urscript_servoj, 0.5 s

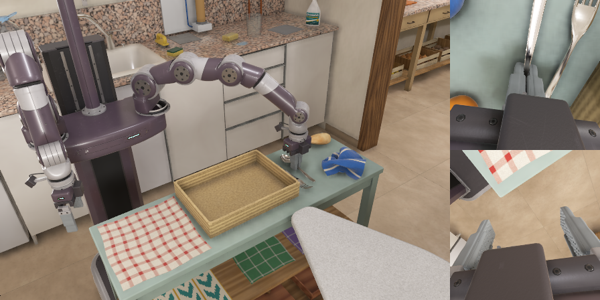R joints 3 7 41 113 1 20 -70, 339 -200 100, -1 0 -100, 92 -39 -1, 94. L joints 45 69 9 51 0 51 -45, 445 571 15, -1 -1 -100, -1 -100 1, 6. Torso joints 755. Base. Camera 1292 -233 844, -72 43 -55, 54 84 -5
servoj([0.0490, 0.1166, 0.7137, 1.9783, 0.0130, 0.3432, -1.2301]) # right
rq_move(0) # right
servoj([0.7825, 1.2099, 0.1535, 0.8893, 0.0009, 0.8955, -0.7937]) # left
rq_move(239) # left
set_torso([0.755])
set_base([0.000, 0.000, 0.0000])

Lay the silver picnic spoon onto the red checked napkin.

servoj([0.0504, 0.1166, 0.7141, 1.9786, 0.0137, 0.3425, -1.2322]) # right
servoj([0.7560, 1.0404, 0.1962, 1.0309, 0.0007, 0.8804, -0.7670]) # left
rq_move(255) # left
set_base([0.000, 0.000, -0.0002])
